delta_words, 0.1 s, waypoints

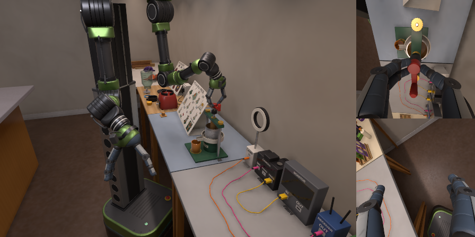R -153 454 552, 12 86 -49, -98 19 9, 126, tips 0 -75 146, 12 74 147, -12 74 147. L 201 443 1123, -4 100 -3, 98 5 21, 17, tips 0 16 144, 12 -18 146, -12 -18 147. Base. Camera 745, 0 43 90, 100 0 0

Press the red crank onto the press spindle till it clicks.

R right 1 tipaway 0 L right 1 down 17 away 1 cw 1 close 15t500474488i500523490m500525489 B500500500
